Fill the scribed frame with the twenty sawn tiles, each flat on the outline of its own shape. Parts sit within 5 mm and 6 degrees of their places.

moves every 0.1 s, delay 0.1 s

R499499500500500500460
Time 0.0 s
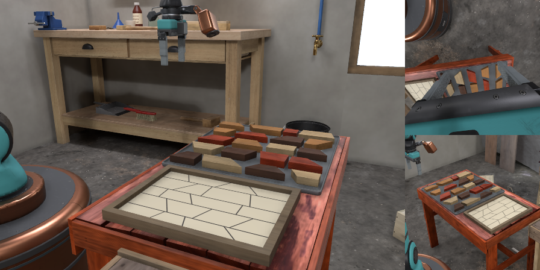C517 R478531533500600500537500593110

R502502496500500500460
R507507490500500500463
R516516479500501500500
R526526468
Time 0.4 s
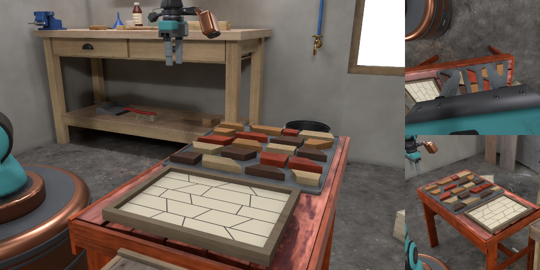C517 R479533531500600500537500593059

R534534459
R539540452500501500500
R541543449500502499500
R542544447
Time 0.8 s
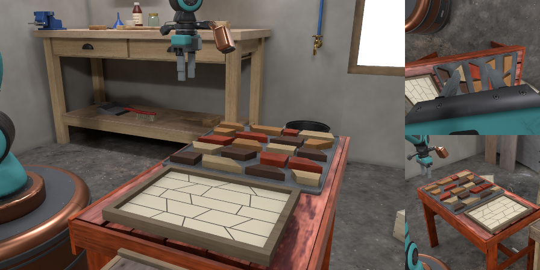C517 R491544519499600500538500592059

R543544446500502499500
R543544446
R544545446499502500500
R544545447
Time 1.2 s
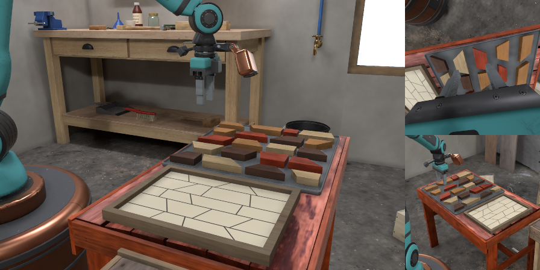C517 R505559502499600501540499592059

R543544448499502499500
R541541450
R534535457
R527527467500501499500
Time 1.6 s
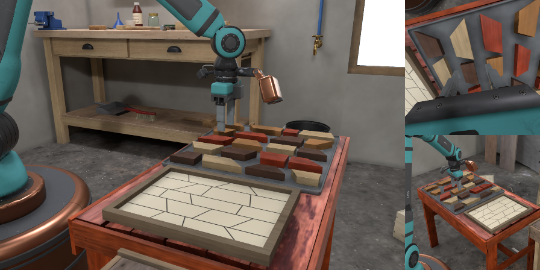C517 R519573485499600500542500591059

R517519479
R508514489
R503510496
hold
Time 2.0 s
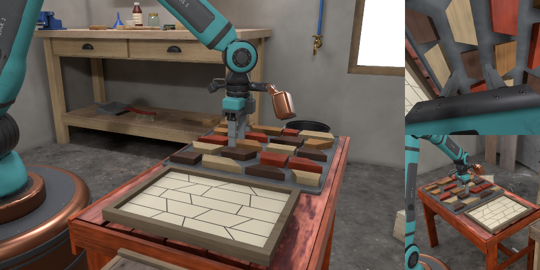C517 R525580478500600501543499590059

hold
R499499500
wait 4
R499498500
R498497500
hold
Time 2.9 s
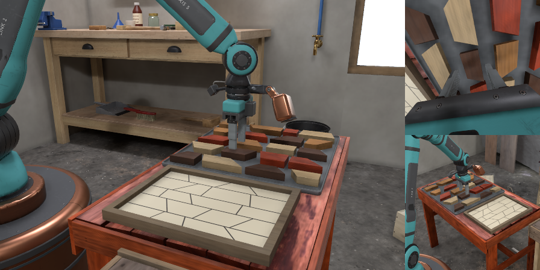C517 R525581478500600500543500590059

hold
hold
R500500499
R500507499
R501515499499500500500
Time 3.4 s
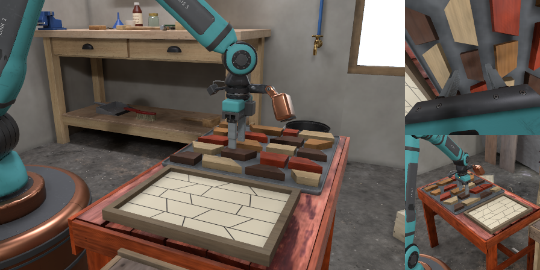C517 R525581479500600500543500590059

R500517500
R500514500499500500489
R499508500500500500500
hold
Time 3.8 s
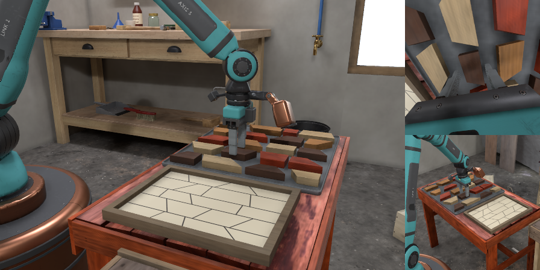C517 R526586478500600499543500590047

hold
R499499499500500500485
hold
hold
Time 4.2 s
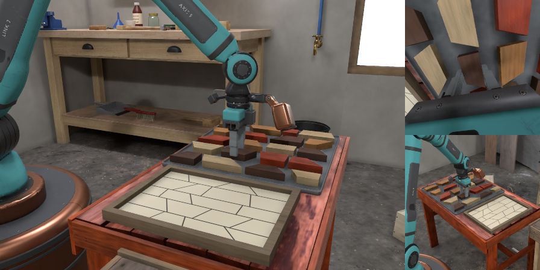C517 R525587478500600500543500590042

hold
R500498500
R500493500
R499487500
R499480500
R498476499
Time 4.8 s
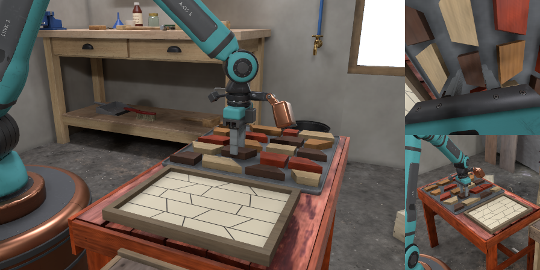C517 R526585478500600500543501590042

R494474492
R486473482
R474475465
R463478450
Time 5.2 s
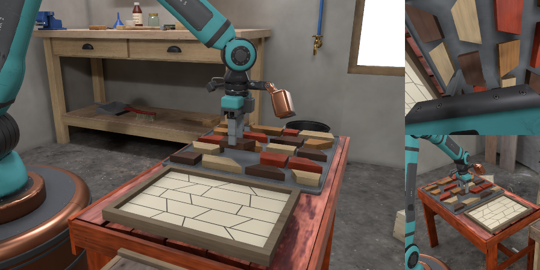C517 R523577475500600500543500590042

R453484438
R448487432
R446490429
R445492427
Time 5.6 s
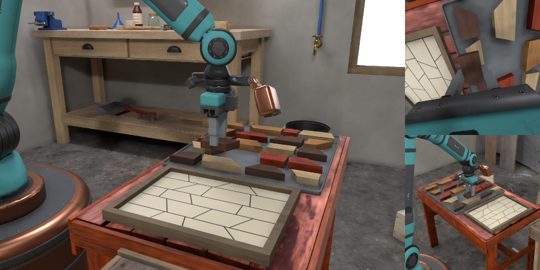C517 R509572456500600500543500590042

R445494427
R445496427
R445497427
R445499427
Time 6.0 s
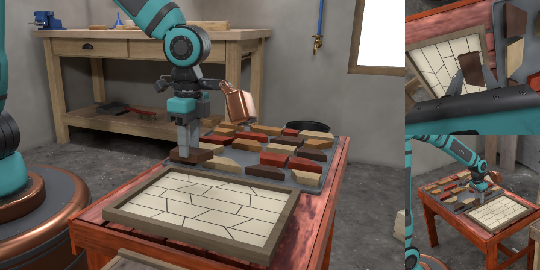C517 R492571432500600500543500590042

R447502430
R450506434
R460512447
R470517460
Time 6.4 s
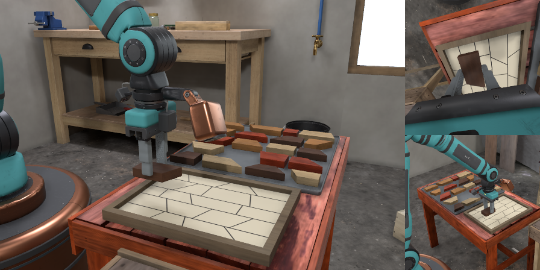C517 R476572410500600500543500590042

R482518477
R491516489
R497510497
hold
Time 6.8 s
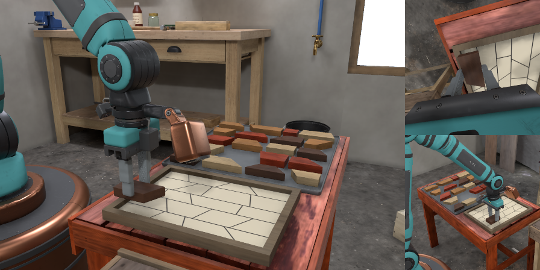C517 R470577402500600500543500590042

hold
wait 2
R500502501
R500506501
R500511501501500500500
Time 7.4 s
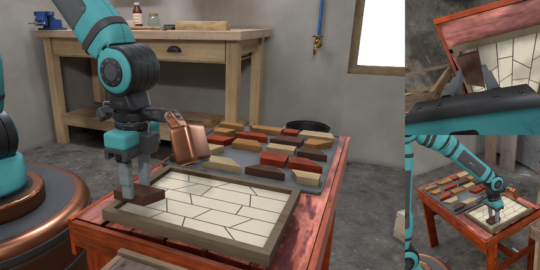C517 R470578401500600500543500590042

R499515500
R498515500
R497513500
R497508500
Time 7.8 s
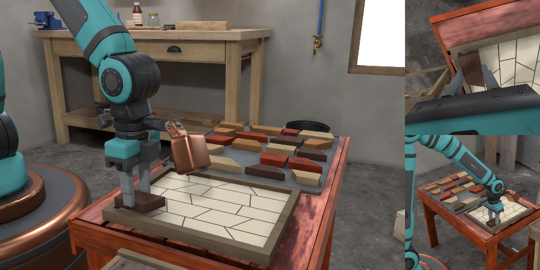C517 R470583401500600501543500590042

R497504499
hold
R499499500
hold
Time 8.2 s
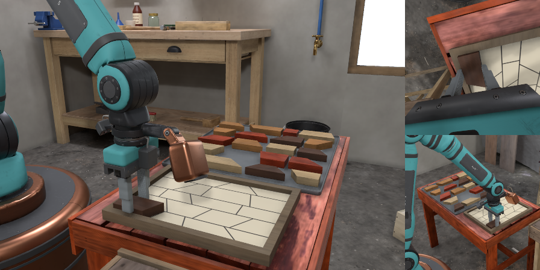C517 R469585401500600501543500590042

hold
R499499500500500500510
R499499500500500500508
hold
hold
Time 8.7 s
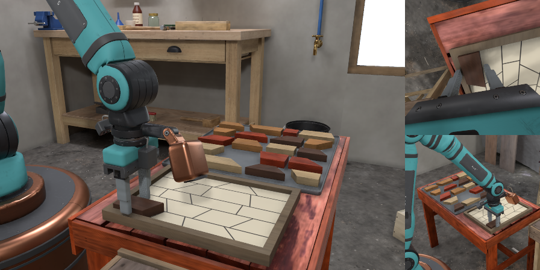C517 R469585401500600501543500590050

R500495501
R500489500
R502482505500497500509
R505478513500490500500
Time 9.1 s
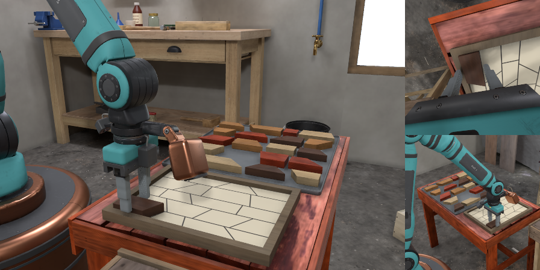C517 R469584401500600501543500590050

R511477530500479500500
R518479548500466500500
R524482564500455500500
R529485575500447500500
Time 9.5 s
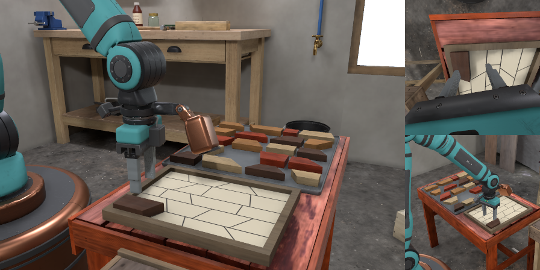C517 R473577411499600500519500598059

R531489580501443500500
R532491583501442500500
R532493583501441500500
R532494584501441500500
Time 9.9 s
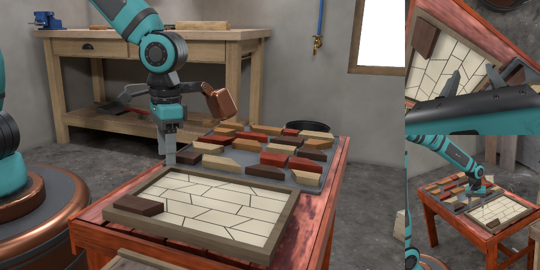C517 R483573436499600499458500591059

R532496584501441500500
R532497584502441500500
R532498584502441500500
R533498584502441500500
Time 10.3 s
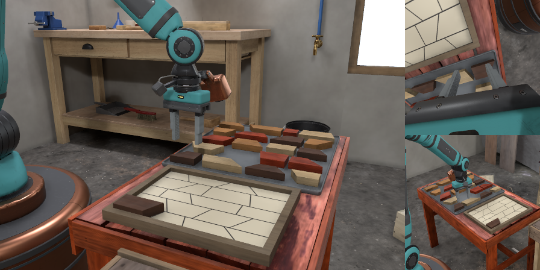C517 R493572463499600499411500545059

R532499583502441500500
R533499583501441500500
R533501583501441500500
R533503584501441500500
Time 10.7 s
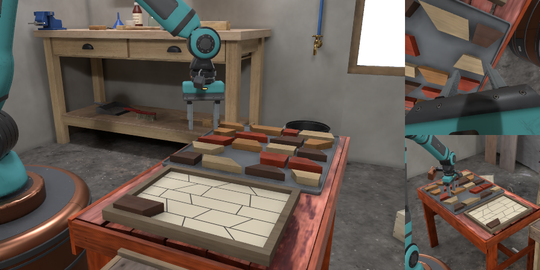C517 R503572490499600499402499481059

R532506582501442500500
R530508579501444500500
R526512568501451500500
R520516553501462500500
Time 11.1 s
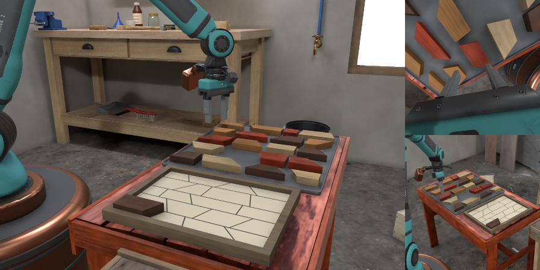C517 R513574517500600499433499426059

R513517535501475500500
R507516518501487500500
R502512507
hold
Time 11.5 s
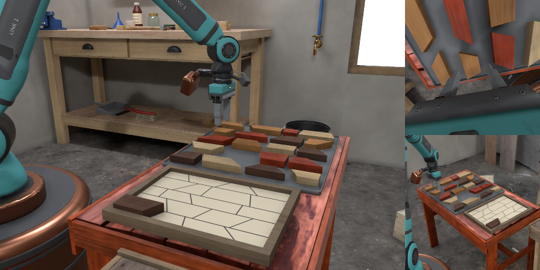C517 R517580528500600499457499410059

hold
hold
hold
R500507501
R500515501
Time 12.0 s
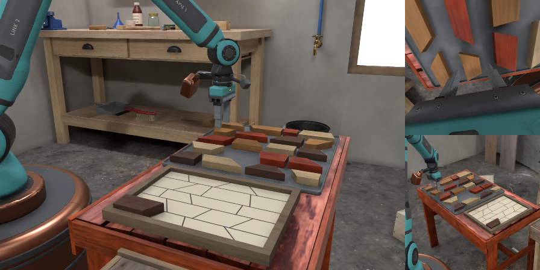C517 R517581528500600500457500410059

R500518501
R500514500501500500489
R500507500
hold
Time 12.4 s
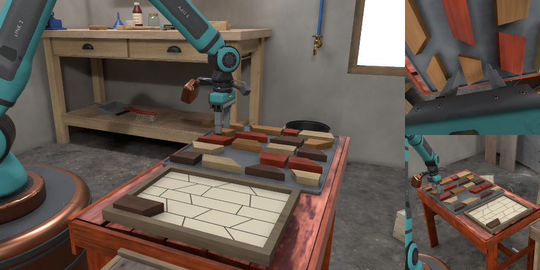C517 R518587529500600500457500410048

hold
R499499500500500500484
hold
hold
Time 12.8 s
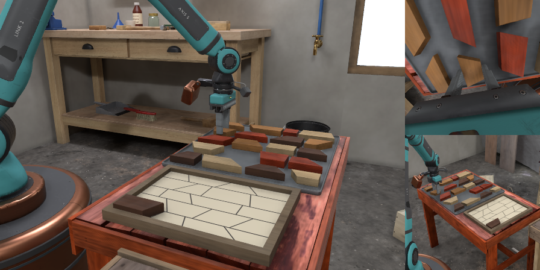C517 R518587529500600500457500410042

hold
R499498500
R499493500
R499488500
R499480499
R499476498500501500500
R497475490500506500500
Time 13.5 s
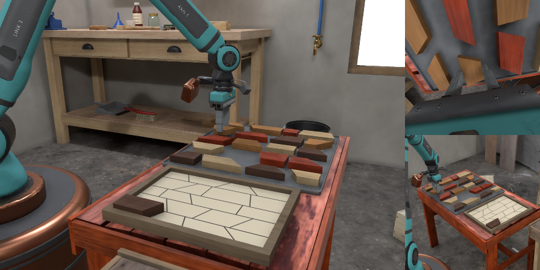C517 R518585529500600500457500410042

R494476478500514500500
R489479458500527500500
R484482440500539500500
R481484425499550500500
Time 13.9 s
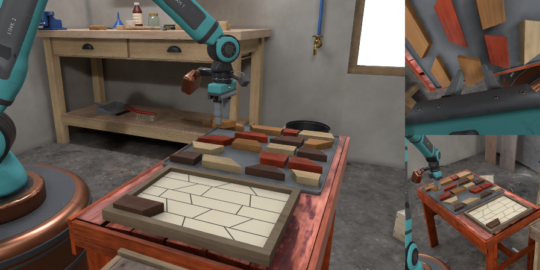C517 R517577523500600500446500416042

R479487418499555500500
R478489414499558500500
R477491413499558500500
R477493412499559500500
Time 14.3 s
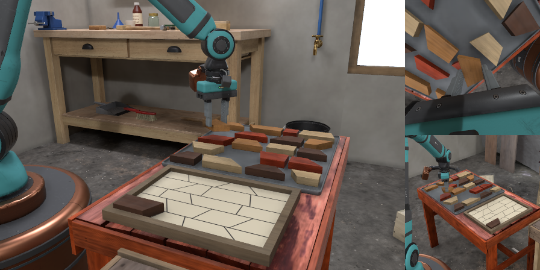C517 R511573498500600501409500460042

R477495412499559500500
R477496411499559500500
R477496411499559500500
R477496411499558500500
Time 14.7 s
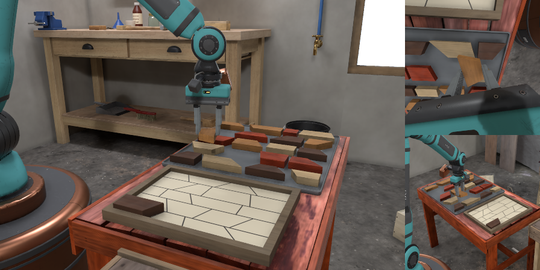C517 R504572470499600501403499525042

R478496411499558500500
R477498411499558500500
R477499411498559500500
R477501412498559500500
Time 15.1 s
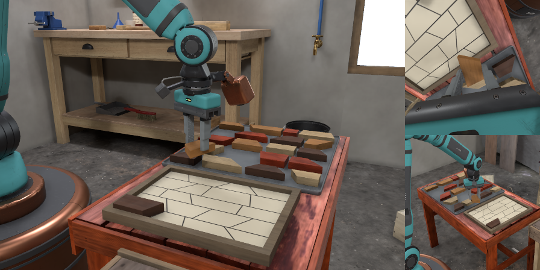C517 R498571441500600502439499579042

R478502412498559500500
R479505415499556500500
R480507420499552501500
R484511435499542501500
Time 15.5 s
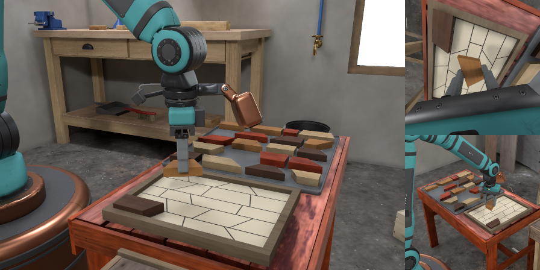C517 R491572413501600501501499600042

R488514452499531501500
R493515472498518500500
R497514487499509500500
R499509497
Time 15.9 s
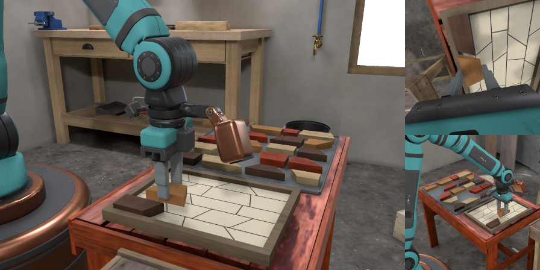C517 R487576395500600501540499592042

hold
hold
hold
R500499500
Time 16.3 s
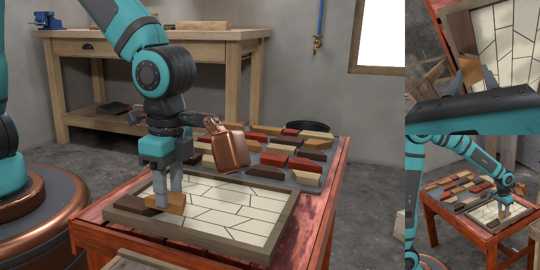C517 R486579394500600500543500590042

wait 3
R500499501
hold
hold
R499502501
R499505501
R499511501
R499515501499500500500
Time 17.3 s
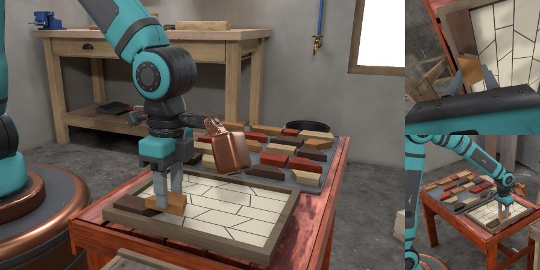C517 R487579394500600500543500590042

R497516500
R496513500
R495508500
hold
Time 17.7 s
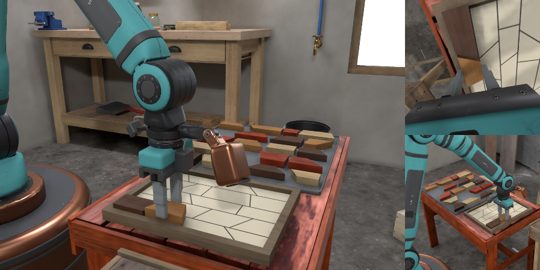C517 R486584394500600500543500590042

hold
hold
hold
R499499500500500500510
R499499500500500500508
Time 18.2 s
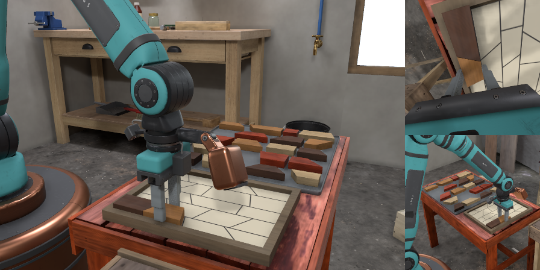C517 R485586394500600500543500590042

hold
hold
R500495501
R500489501
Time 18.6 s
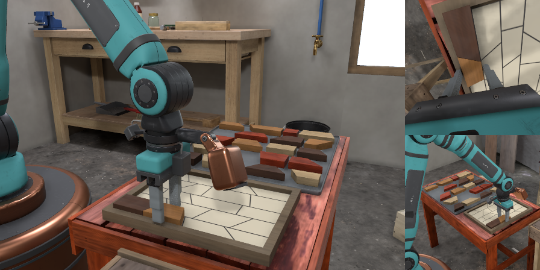C517 R485586394500600500543500590050

R502481505500500500509
R505474512
R511472527
R518474544
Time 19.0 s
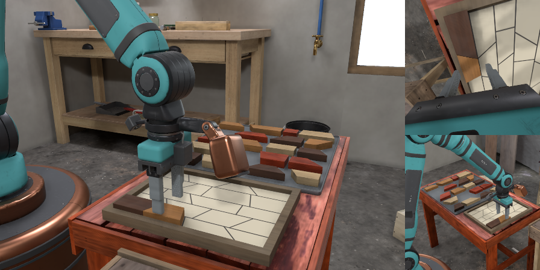C517 R486580396500600500543500590059

R524480559
R528485569
R530489574
R531492576
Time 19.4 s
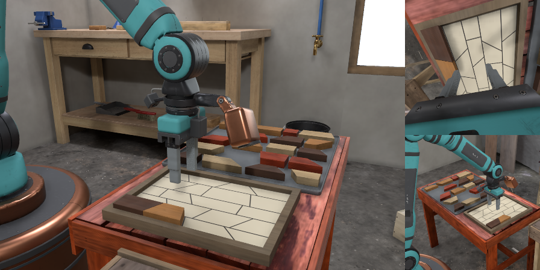C517 R494574414500600499543501590059

R532495576
R532497577
R531501575
R529505573
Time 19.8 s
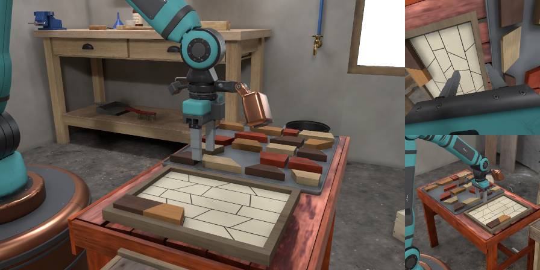C517 R504572439500600499543501590059

R525511563
R520519549
R513522532
R507521516
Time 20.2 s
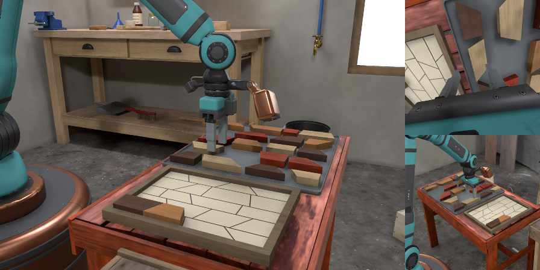C517 R511576458500600499543501590059

R502514506
R500508501
hold
hold
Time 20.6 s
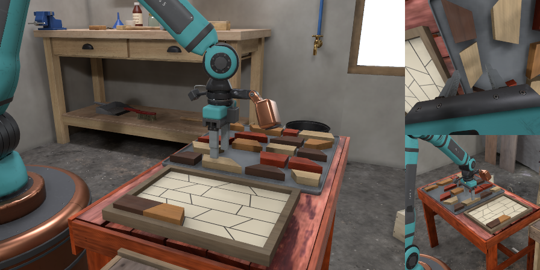C517 R513581461500600500543500590059

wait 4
R498498499
hold
hold
hold
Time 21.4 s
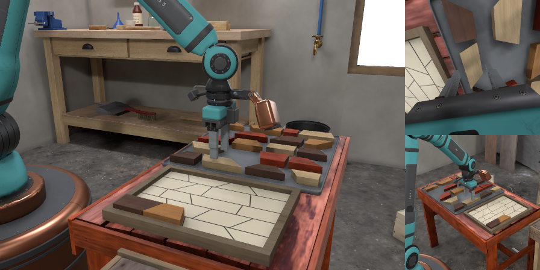C517 R512581461500600500543500590059

hold
R500507500
R500514501
R499517501
R499514501500500500489
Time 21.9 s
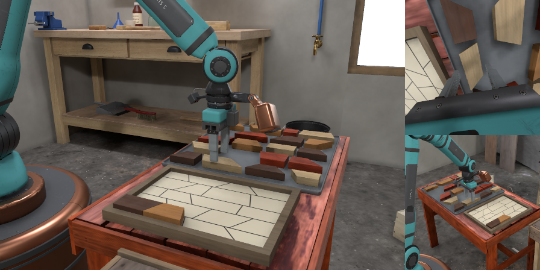C517 R512584461500600500543500590059

R499507500
hold
R500500499
R499499499500500500484
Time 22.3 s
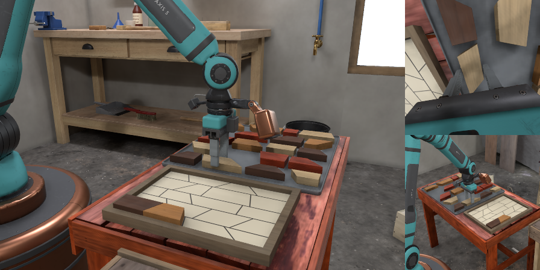C517 R512587461500600500543500590048

hold
R499499500
hold
R499498500
R499494500
R499488500
R500481500
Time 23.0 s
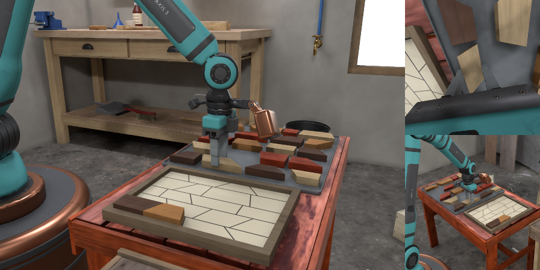C517 R512587461500600500543501590042

R499476498
R498472490
R497471479
R494474459
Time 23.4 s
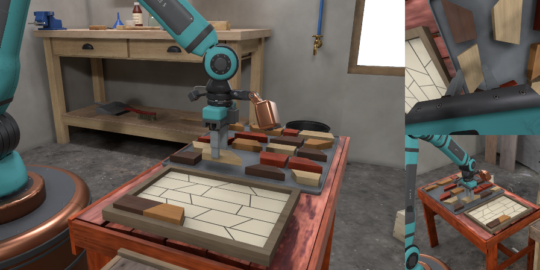C517 R512581461500600500543500590042

R492479442
R490484427
R489487419
R488490415
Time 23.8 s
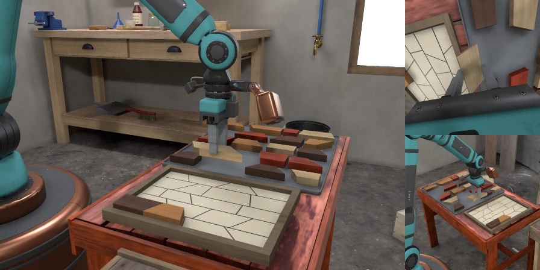C517 R511573445500600500543500590042

R488493414
R488495414
R489497414
R489500417
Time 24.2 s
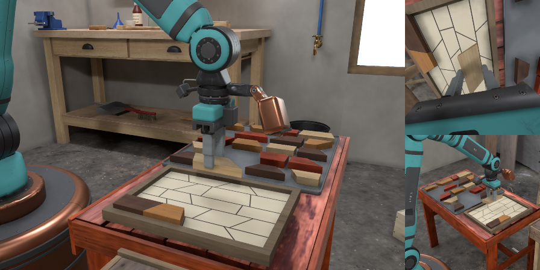C517 R508571418500600501543500590042

R489505423
R491512437
R493517454
R496519473
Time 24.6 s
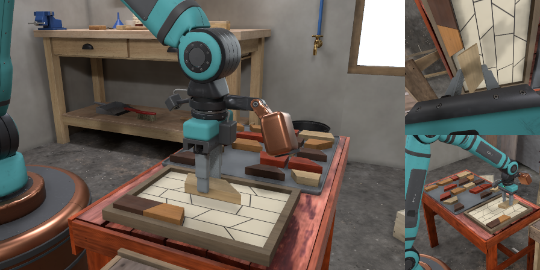C517 R505572392500600500543500590042

R498516488
R499510497
R500505500500500500500
hold
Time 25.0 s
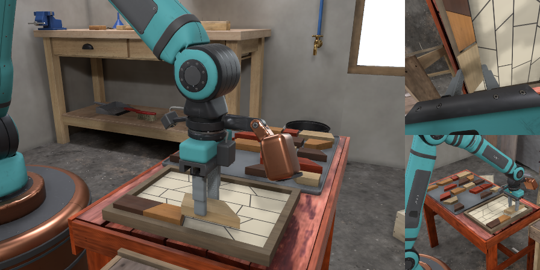C517 R504578385500600500543500590042

hold
hold
R499498501
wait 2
R499498502
hold
